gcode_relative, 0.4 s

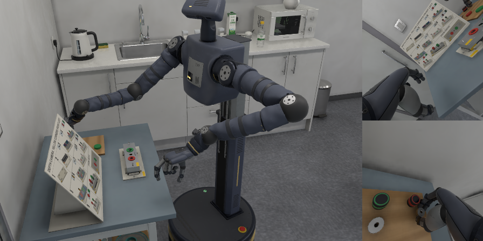R 680 -319 26, 0 0 -100, 64 -77 0, 17, tips 15 29 124, 24 61 125, 6 61 125, -10 40 63, -21 40 57. L 439 329 122, 34 10 -94, -89 36 -29, 66, tips 15 -6 125, 24 -87 125, 7 -87 125, -10 -40 66, -21 -39 59. Base. Camera 873 1213 897, -43 -77 -48, -87 50 -2

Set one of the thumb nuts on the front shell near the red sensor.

T1 G91 G1 X-0.3 Y0.4 Z7.0 A0.0 B0.0 C0.2 S1.2
T1 M100 (index) 0.0 -1.3 0.0
T1 M100 (middle) 0.1 -1.2 -0.3
T1 M100 (ring) 0.1 -0.1 -2.8
T1 M100 (little) -0.4 -0.3 -2.4
T2 G91 G1 X0.0 Y0.0 Z0.0 A0.0 B0.0 C0.0 S65.8
